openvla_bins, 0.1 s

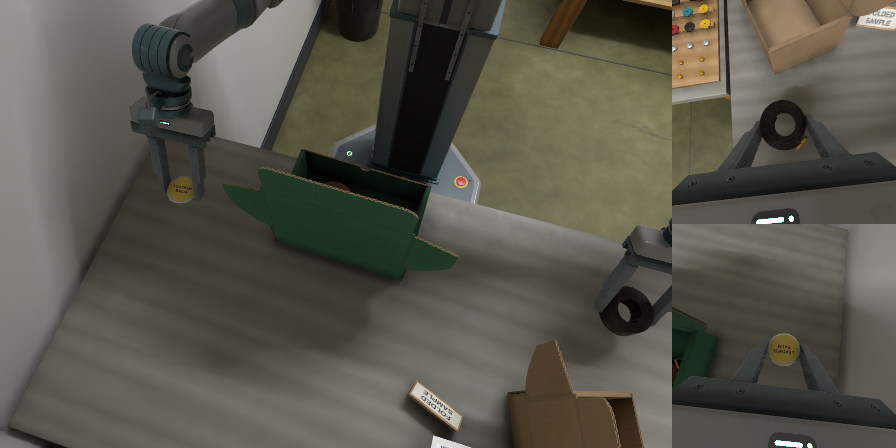R -288 -66 861, -11 74 66, -97 -24 10, 56. L 513 152 814, -13 74 66, -96 -26 11, 77. Base. Camera 1686, 0 -38 -92

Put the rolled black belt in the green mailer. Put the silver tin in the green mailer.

128 127 128 128 128 128 93 128 127 128 128 128 128 135 113 134 128
